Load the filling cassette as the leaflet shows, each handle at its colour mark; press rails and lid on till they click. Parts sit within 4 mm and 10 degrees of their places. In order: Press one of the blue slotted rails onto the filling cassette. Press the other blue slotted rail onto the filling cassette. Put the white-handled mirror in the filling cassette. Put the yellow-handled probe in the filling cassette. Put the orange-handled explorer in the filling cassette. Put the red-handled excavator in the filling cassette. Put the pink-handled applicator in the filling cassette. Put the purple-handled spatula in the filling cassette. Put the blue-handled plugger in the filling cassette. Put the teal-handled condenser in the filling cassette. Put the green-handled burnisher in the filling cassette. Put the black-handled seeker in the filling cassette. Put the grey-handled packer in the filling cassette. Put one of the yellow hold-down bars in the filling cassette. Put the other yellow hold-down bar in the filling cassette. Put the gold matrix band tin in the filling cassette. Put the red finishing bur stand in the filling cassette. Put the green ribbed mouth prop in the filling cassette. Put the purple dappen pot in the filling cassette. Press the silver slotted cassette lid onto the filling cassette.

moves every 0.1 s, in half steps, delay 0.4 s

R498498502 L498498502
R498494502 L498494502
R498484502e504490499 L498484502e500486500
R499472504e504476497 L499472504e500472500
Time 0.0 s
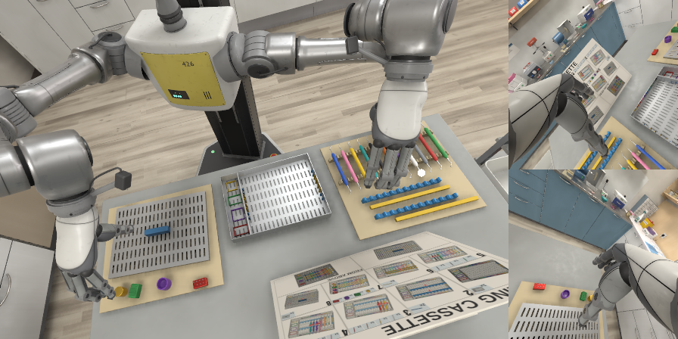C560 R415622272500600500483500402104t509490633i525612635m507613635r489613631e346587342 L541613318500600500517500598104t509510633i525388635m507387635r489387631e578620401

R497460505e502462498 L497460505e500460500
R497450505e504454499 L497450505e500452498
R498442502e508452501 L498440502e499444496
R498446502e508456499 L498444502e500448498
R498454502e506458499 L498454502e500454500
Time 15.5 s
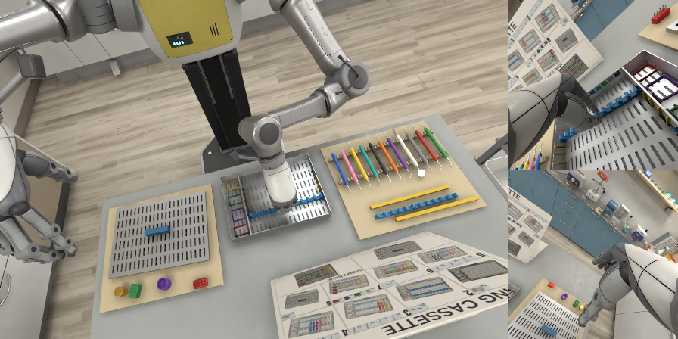C560 R418581283500600500522500403104t509490633i525612635m507613635r489613631e336554343 L494673316508600501472501596000t517460634i518440635m507452569r489454561e546644400

L502526502t506462479
L502528502t505462479i508536478e501502504
Lt505462479i508536479
Lt505462479
L503520504t505461479
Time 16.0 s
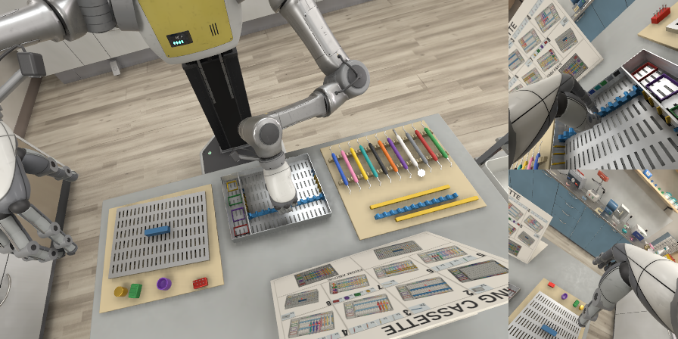C560 R418581283500600500522500403104t509490633i525612635m507613635r489613631e336554342 L494674316508600500472502596000t517459634i518440634m507451568r489453560e546645400

Lt505461479
Lt504470486i506528486
L503516504t501489497i502510497
L503514504t500501500i500499500
L502506502
L503500504t500501500
L501496504i500500499
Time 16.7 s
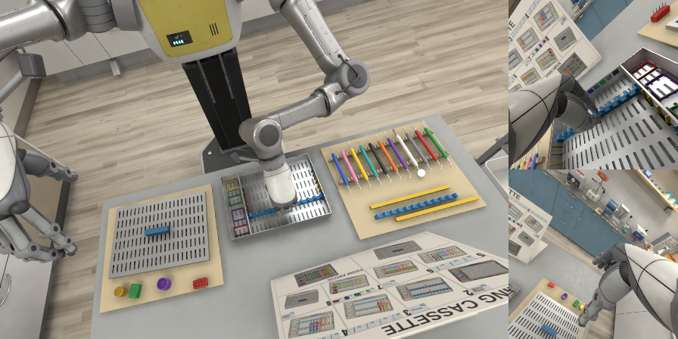C560 R418581283500600500522500403104t509490633i525612635m507613635r489613631e336554342 L494675316508600501472502596000t517460634i518440635m507451568r489453560e546644401

L501494504t500502500i500498500
L501492504t499507499i499492500m500501503r500501503
L501488504t498509500i498489501m500502505r500503506
L500474502t499506501i499492501m500503506r500503507
L502460502t500499501i499500501m500500509r500502508
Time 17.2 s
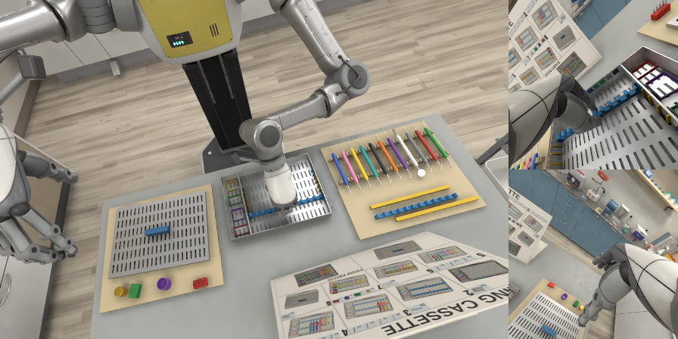C560 R418581282500600500522500403104t509490633i525612635m507613635r489613631e336554343 L494675316508600502472501596002t516463634i518438634m507451568r489453560e546644400

L510448500t501495500i500504500
L524446500t501495500i501506500
L555460499500502502500t501491498i501508498m499500501r500499500
L587482499501502504500t500499500i500501500r500500501e557472535
L607496497t500497499i500504499r499500500e565472547
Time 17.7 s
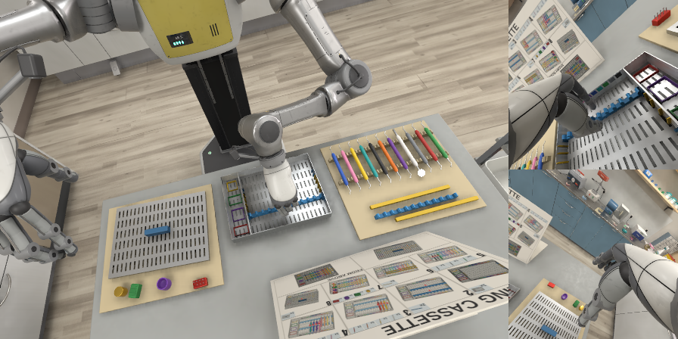C560 R418581282500600500522500403104t509490633i525612635m507613635r489613631e336554343 L494669316508600501472501596012t515469634i516429636m507454577r489457570e547642399

L609500497498500502500t501491497i502510497m500500497r500500497e560474550
L607502497498502502500t500502501i500499501m500500501r501500500
L605500498498502502500r500500501
L607500497499502504500r500500502
L607500495i499497500
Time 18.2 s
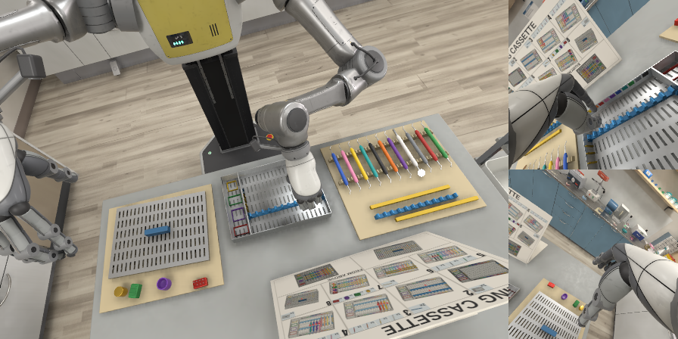C560 R418581283500600500522500403104t509490633i525612635m507613635r489613631e336554343 L516663315506600501473500596000t517460633i518439634m506453579r489456570e560635407

L607500497498500502500
L605500496498500502500
L605502498498502502500e527470528
L605500498498502502500e524470522
L605498496e519472517
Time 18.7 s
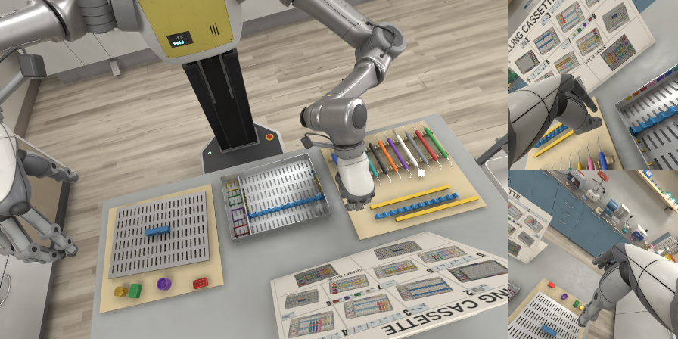C560 R418581283500600500522500403104t509490633i525612635m507613635r489613631e336554343 L544663314503600501474500597005t516465635i517434635m506453581r489456571e571628419

L601500497498502502500m500500499
L585498497
L563498499
L535498500
L511498502
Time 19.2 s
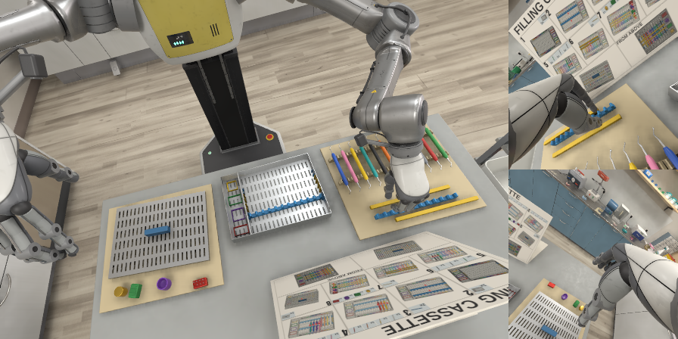C560 R418581283500600500522500403104t509490633i525612635m507613635r489613631e336554343 L569664313501600501476500597005t516465635i517434635m506453581r489456571e577620426

hold
hold
hold
hold
L496498501
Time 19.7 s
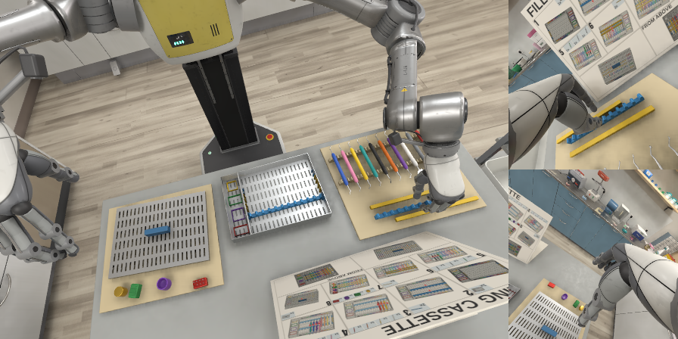C560 R418581282500600500522500403104t509490633i525612635m507613635r489613631e336554343 L580664312500600500476500597005t516465635i517434635m507453580r489456571e578618426

hold
L496498501
hold
hold
hold
L496506503
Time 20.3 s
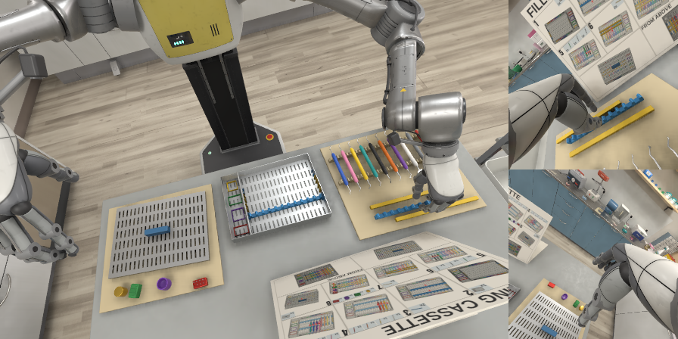C560 R418581283500600500522500403104t509490633i525612635m507613635r489613631e336554343 L580664312500600500476500597005t516465635i517434635m507453580r489456571e578619426

L496516503
L496526503
L498526502
L498522502
L498516502t500497500i500501500
L498510502t501494500i500504500
hold
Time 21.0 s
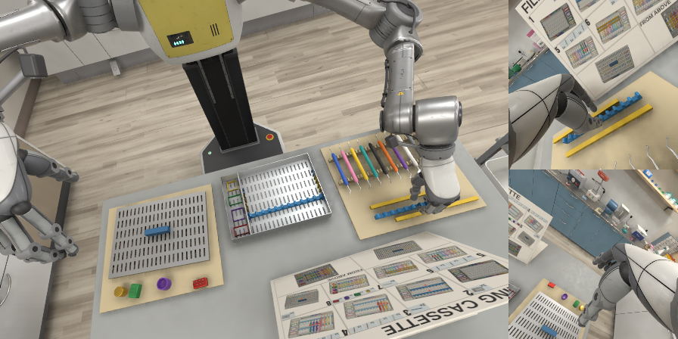C560 R418581283500600500522500403104t509490633i525612635m507613635r489613631e336554343 L580668312500600500476500597005t516465635i517434635m507453580r489456571e577621426

L498502502t501494500i501504500
L498502502500500502500t500497499i500501500
Lt501493497i501505498m500500499r500500499
Lt501489496i501509497m500500496r500500497
Lt501488496i502510497
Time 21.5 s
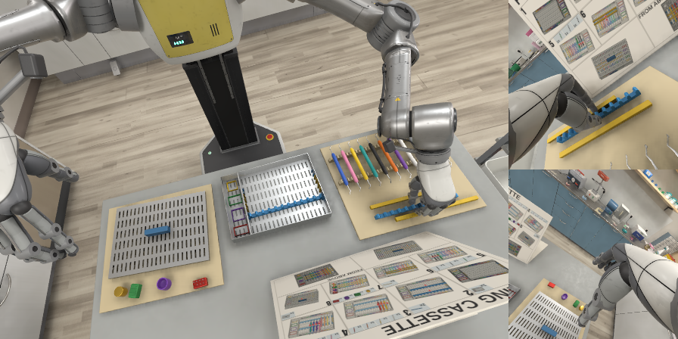C560 R418581283500600500522500403104t509490633i525612635m507613635r489613631e336554343 L580671312500600500476500597000t517461635i517437635m507453580r489456571e577622426

L498494502t501488496m500500497r500500497
L498478502t501488496m500500497r500500497
L492458501t501488496m500500497r500500497
L479446506t501489496i501510496m500500497r500500497
L458450514500500498500t501489496m500500497r500499497
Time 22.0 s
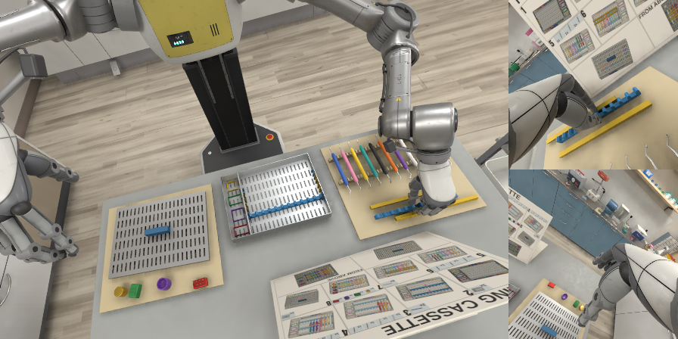C560 R418581283500600500522500403104t509490633i525612635m507613635r489613631e336554343 L580671312500600500476500597000t517460634i518438635m507453576r489456568e577622426

L427470521
L401490527500500498500t501489497m500500497r500499497
L389500530
L387500530500500498500t501489497m500500497r500499498
L388502532e481528485
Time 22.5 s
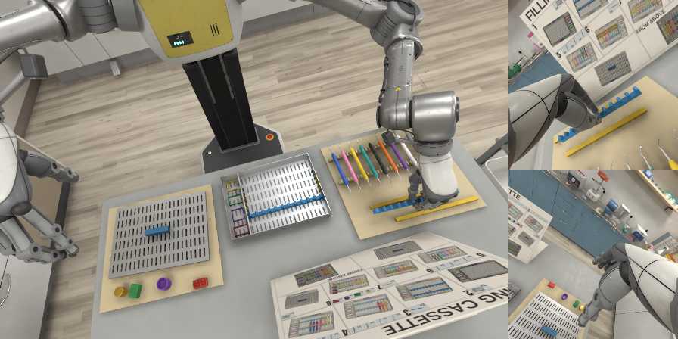C560 R418581283500600500522500403104t509490633i525612635m507613635r489613631e336554343 L574662314500600500476500597000t517459634i517438635m507453572r489456564e578620428

L388502532t501489496m500499498r500499499e478528479
L387502530500498498500e473532472
L387502530
L387502530
L389502530502500498500
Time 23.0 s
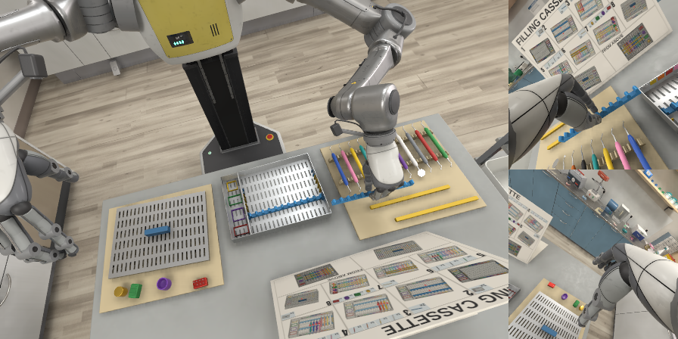C560 R418581282500600500522500403104t509490633i525612635m507613635r489613631e336554343 L543662322502600499476502597000t517459634i517438635m507452568r489454561e574627427

L389502530
L387500530
L388500532502500498500
L396502530e440532448
L413502523500500498500e447524454
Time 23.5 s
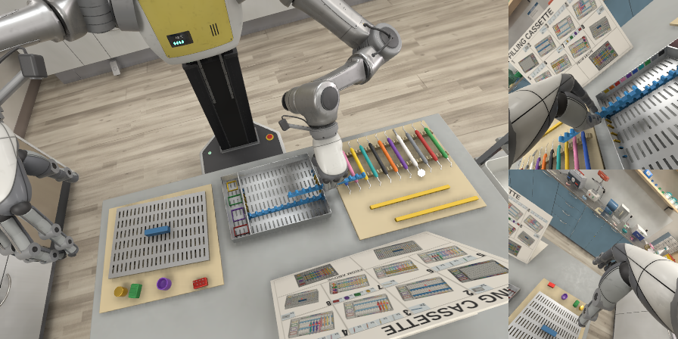C560 R418581282500600500522500403104t509490633i525612635m507613635r489613631e336554343 L517663328504600498475503597000t517459634i517438635m507451568r489454560e564637418

L436500517e458516467
L465498510
hold
hold
hold
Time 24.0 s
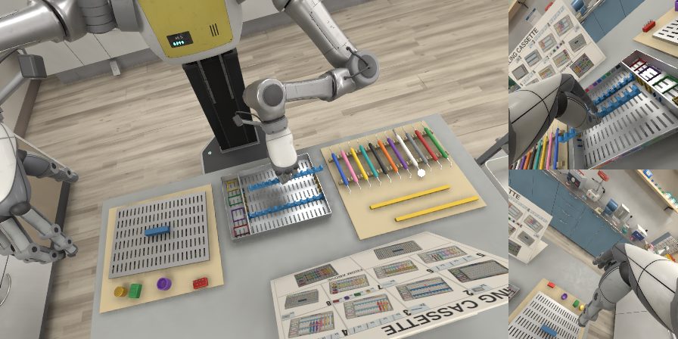C560 R418581282500600500522500403104t509490633i525612635m507613635r489613631e336554343 L492663335506600498474504597000t517459634i517438635m507451568r489454560e550645407

hold
hold
L503500504
hold
L502498502
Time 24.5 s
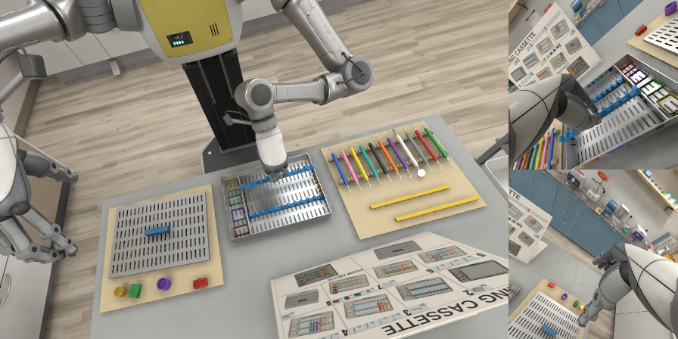C560 R418581282500600500522500403104t509490633i525612635m507613635r489613631e336554343 L489663336506600498475503597000t517459634i517438635m507451568r489454560e549646406

hold
L500498502
hold
L501500504498500502500
L499500504495502507500
L501506506
L505512505
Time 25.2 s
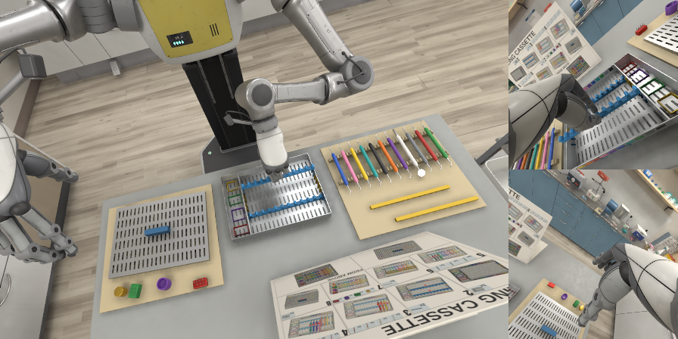C560 R418581282500600500522500403104t509490633i525612635m507613635r489613631e336554343 L489663336506600498475503597000t517459634i517438635m507451568r489454560e550646407

L503520504500500498500
L498524500501500492500
L498524500
L500520500501500496500
L501518504
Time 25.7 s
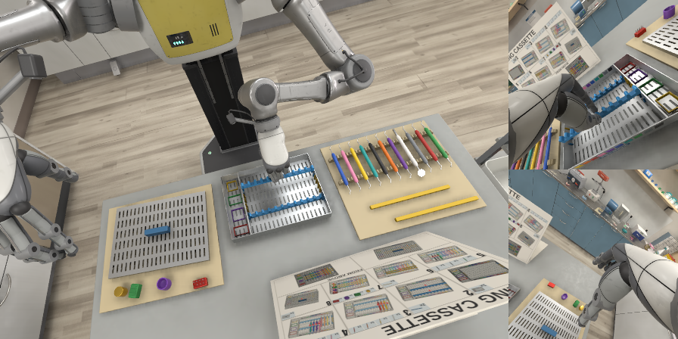C560 R418581283500600500522500403104t509490633i525612635m507613635r489613631e336554343 L490665336503600496475504597000t517459634i517438635m507451568r489454560e551647410

L500514502
L500510502
hold
hold
hold
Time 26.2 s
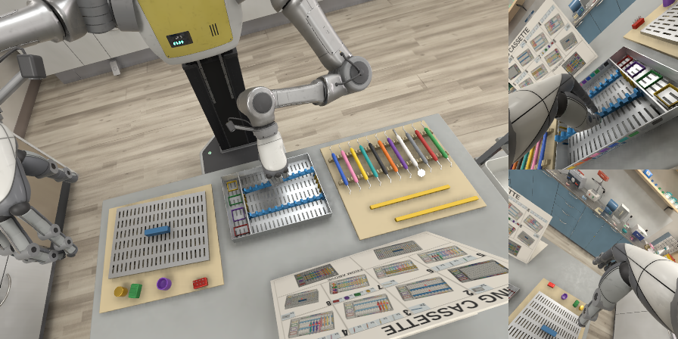C560 R418581282500600500522500403104t509490633i525612635m507613635r489613631e336554343 L489671336507600497476504597000t517459634i517438635m507451568r489454560e549649411

L500500502t501486495i502514495m500500501
L500504502t503473489i505526488m500500502r500500501
L500508502t505462480i508536479m500500501
L500510502t505461479
L500516502t505461479i508536478m500500499
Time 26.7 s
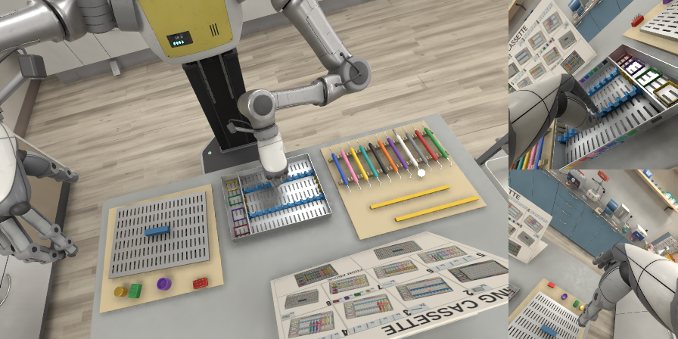C560 R418581282500600500522500403104t509490633i525612635m507613635r489613631e336554343 L489672336507600497476505597000t517459634i517438635m507451568r489454560e549649411

L500520502t505462480r500500499
L500524502t505462480i508536479
L500526502t505461479
Lt505461479
L500520502t505461479
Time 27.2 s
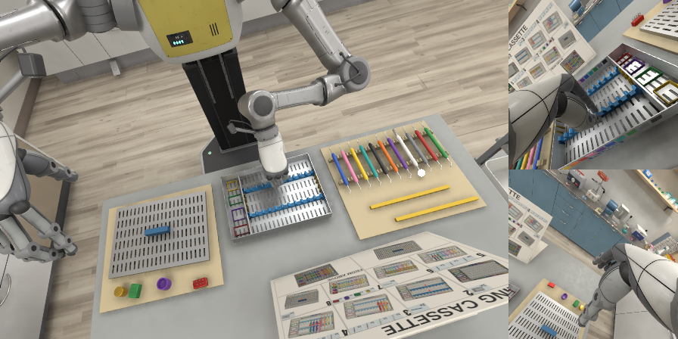C560 R418581283500600500522500403104t509490633i525612635m507613635r489613631e336554343 L489673336507600496476505597000t517458634i517439634m507451569r489454561e549649412

Lt505461479
Lt505461479
Lt504470486i506528486
L500516502t501489496i502510496
L500512502t500501500i500499500e504498499
L500504502
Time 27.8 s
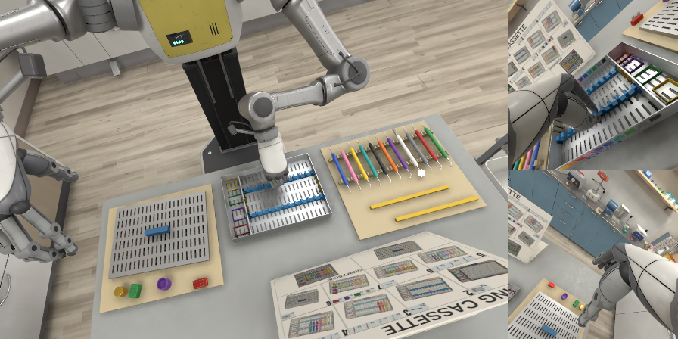C560 R418581283500600500522500403104t509490633i525612635m507613635r489613631e336554342 L489674336507600496476505597000t517458634i517439634m507451568r489454560e549650412

L502498502
L501494504t500501500i500499500
L501492504t500502500i500498500
L500492502t499508500i499492500m500501503r500501503
L500490502t499509500i499490500m500502505r500502506
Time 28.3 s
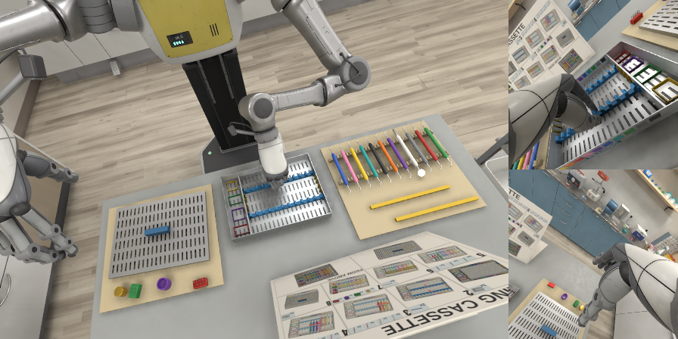C560 R418581282500600500522500403104t509490633i525612635m507613635r489613631e336554343 L489675336507600497476505597000t517461634i517437635m507452568r489454560e550649412

L500476502i499493501m500501508r500503507
L500460502t501496500i500501500m500500509r500501508
L509452505500502500500i500507500
L519454507500506500500i500505500r500500503
L538468510502516500500t500497500i500504500e547464516
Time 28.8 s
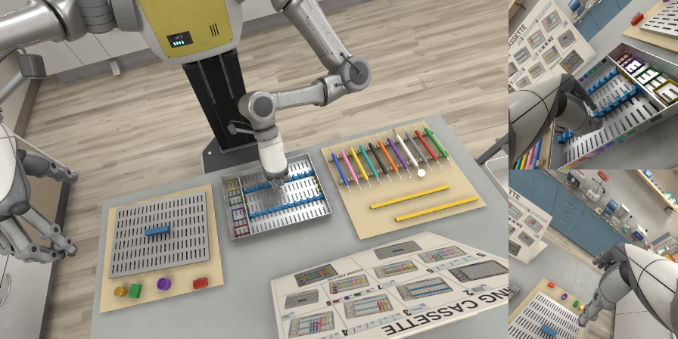C560 R418581282500600500522500403104t509490633i525612635m507613635r489613631e336554343 L489671336507600497476505597014t515470634i516427635m507453575r489457567e550649411

L557484512506528499500t500500499i500501500
L572496516506534499500t501491497i502510497m500500499r500500499
L578500517506536499500t500500501i500501500m499500500r500500501
L580500516506538499500t500501500i500501500r500500501
L580500516506538499500t500490496i501510496m500500498r500500498
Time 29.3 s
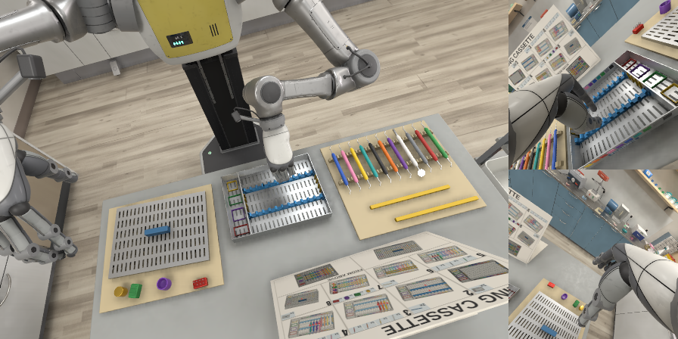C560 R418581282500600500522500403104t509490633i525612635m507613635r489613631e336554343 L496663337507600498487503599004t516463634i517434635m507453580r489457571e559641413

L580502516506536499500t500501501i500498501m500500501r500500499
L580502516504536499500t500498500i500501500m500500501
L578502517504536499500t499497500i500502500m500500497r500500497
L578500517506536499500t499503501i499498501m500500501r500500501
L580500516506536499500m500500501
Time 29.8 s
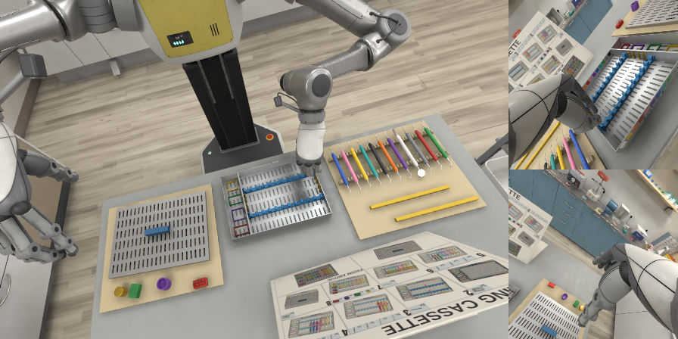C560 R418581283500600500522500403104t509490633i525612635m507613635r489613631e336554343 L517664341509600501520497598000t518457632i518442633m507453579r489457570e577625431

L580500516506536499500
L578500517506536499500
L578498517506536499500i500499500
L578498517506536499500
L576500517506536499500
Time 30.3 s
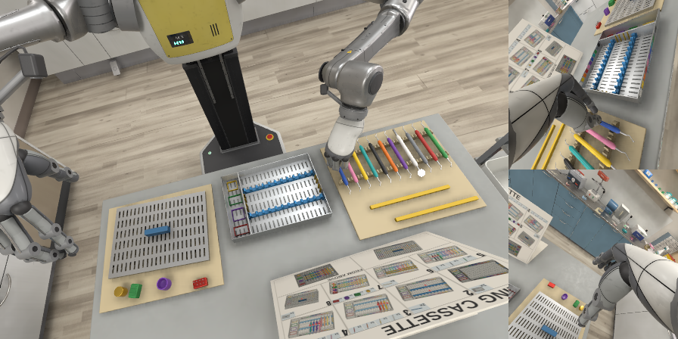C560 R418581283500600500522500403104t509490633i525612635m507613635r489613631e336554343 L539665346511599503553492584001t516462634i517437635m507453580r489457571e586605444

L576500515506536499500
L576500515508536499500
L576498517508538497500
L576500517508538497500
L574500517508536499500
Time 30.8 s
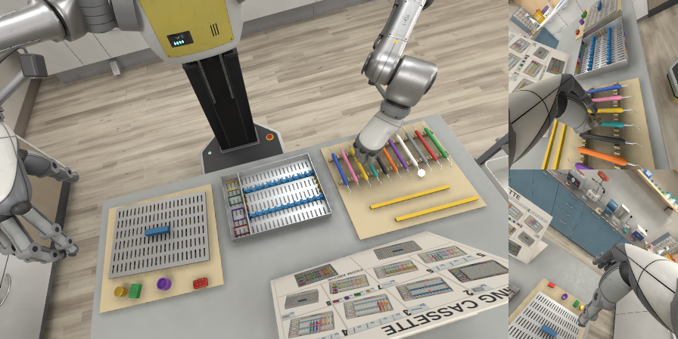C560 R418581283500600500522500403104t509490633i525612635m507613635r489613631e336554343 L558665350513599503575488565001t516462635i517437635m507453580r489457571e588592446

L574500517508536499500
L568500515506534497500
L555502513506528497500
L532500509504516497500
hold
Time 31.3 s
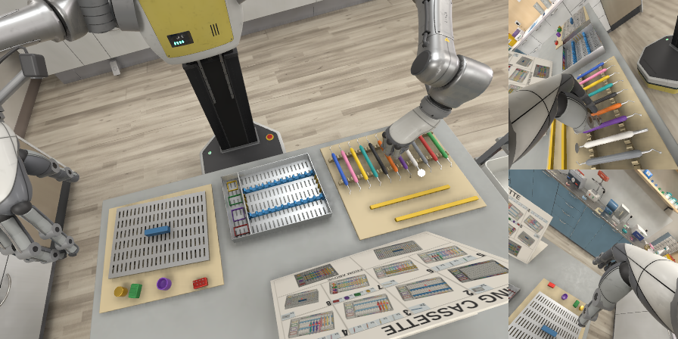C560 R418581283500600500522500403104t509490633i525612635m507613635r489613631e336554343 L580665354515599503593485533001t516462635i517437635m507453580r489457571e588593443

hold
L496498503502500498500
L496500503
L496510503
L496522503
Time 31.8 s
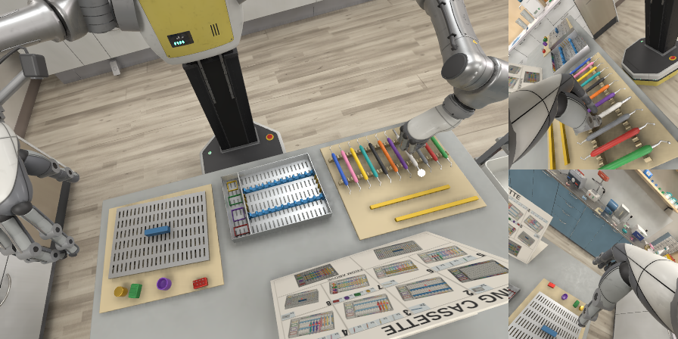C560 R418581283500600500522500403104t509490633i525612635m507613635r489613631e336554343 L586665355516599503596484524001t516462635i517437635m507453580r489457571e587594440

L496528503e498512486
L498526502t500498500i500501500
L498514502t501494500i500504500
L498504502i500499500
L496500503t500498499i500502499
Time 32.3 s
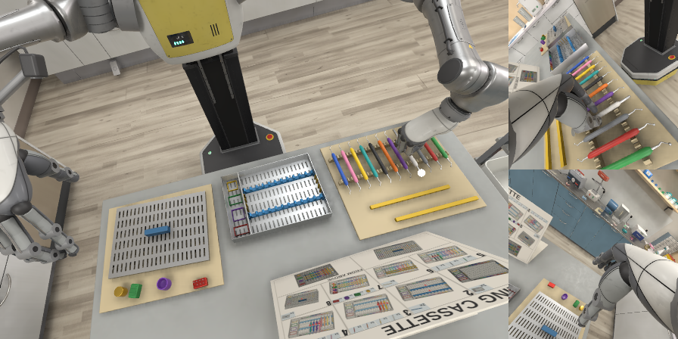C560 R418581283500600500522500403104t509490633i525612635m507613635r489613631e336554343 L586670355516599504596483524001t516462635i517437635m507453580r489457571e587596439

Lt500494498i501506498m500500498r500500498
Lt500495498i501507498m500500496r500500497
Lt500494498r500500497
L498496502t500494498m500500497r500500497
L498480502t500494498m500500497r500500497
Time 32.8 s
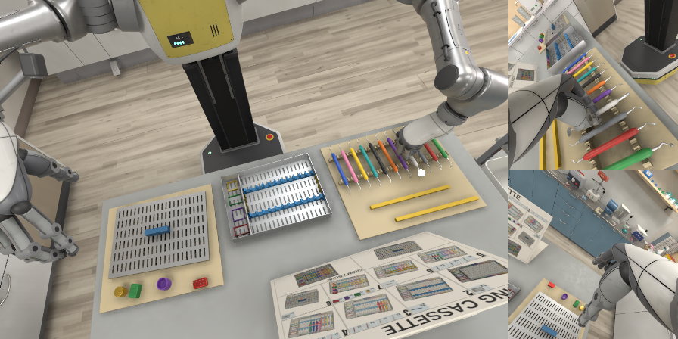C560 R418581283500600500522500403104t509490633i525612635m507613635r489613631e336554343 L586672355517599504596483524000t517460635i517437635m507453580r489457571e587597439

L496462501t500494498m500500497r500500497
L481452495502500498500
L461458488501500496500t500494498m500500497r500499498
L433474479501500494500
L412492473503500491500
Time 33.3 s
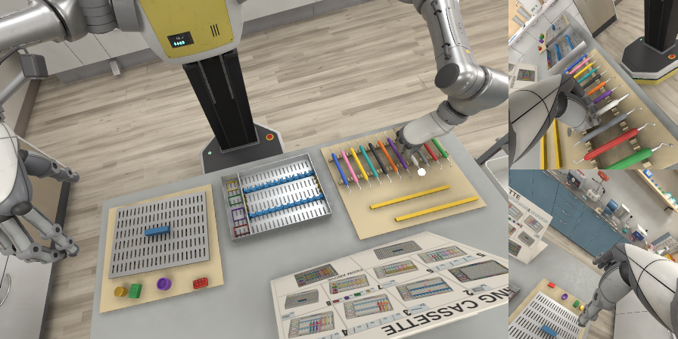C560 R418581282500600500522500403104t509490633i525612635m507613635r489613631e336554343 L586667355517599504596483524000t517460634i517438635m507452574r489457565e587595439

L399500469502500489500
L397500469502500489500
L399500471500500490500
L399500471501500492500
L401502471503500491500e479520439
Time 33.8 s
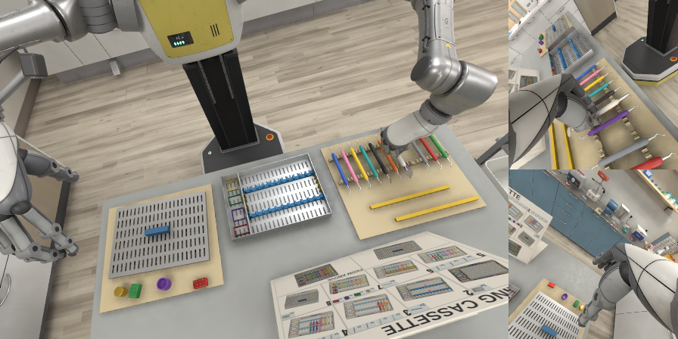C560 R418581283500600500522500403104t509490633i525612635m507613635r489613631e336554343 L569663349523597506594476523000t517460634i517438635m507452572r489456564e587595435

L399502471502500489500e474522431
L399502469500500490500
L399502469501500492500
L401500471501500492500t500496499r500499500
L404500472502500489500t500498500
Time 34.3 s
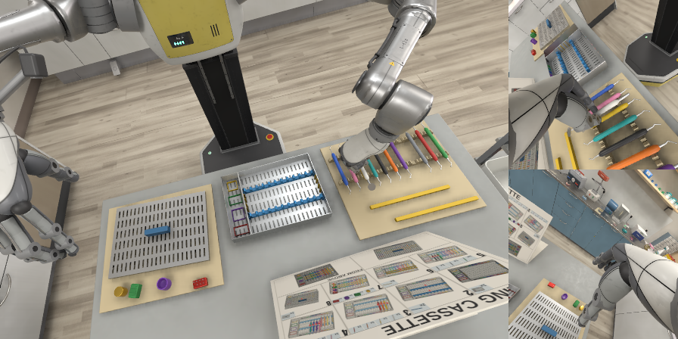C560 R418581283500600500522500403104t509490633i525612635m507613635r489613631e336554343 L544664341532594508592467523000t517460634i517438635m507452572r489456564e582600421

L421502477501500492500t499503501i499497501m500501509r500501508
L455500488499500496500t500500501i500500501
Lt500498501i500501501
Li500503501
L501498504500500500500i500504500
